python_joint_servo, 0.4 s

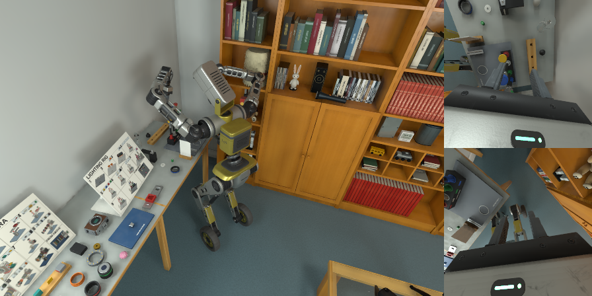R joints 123 57 -95 113 -64 104 65, 360 -230 312, 0 1 -100, -11 -99 -1, 42. L joints 128 22 -112 74 -64 104 -35, 483 161 342, -1 22 -97, 99 15 2, 52. Torso joints 323. Base. Camera -973 930 1227, 58 -53 -62, -65 -76 3
right.servo_j([2.145, 0.990, -1.650, 1.975, -1.112, 1.807, 1.135])
right.gripper.move(0.042)
left.servo_j([2.225, 0.377, -1.947, 1.299, -1.113, 1.817, -0.613])
left.gripper.move(0.052)
torso.move(0.323)
base.move(0.000, 0.000, 0.000)

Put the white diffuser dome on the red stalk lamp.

right.servo_j([2.144, 0.990, -1.651, 1.977, -1.114, 1.805, 1.136])
left.servo_j([2.279, 0.619, -2.010, 1.395, -1.231, 1.848, -0.847])
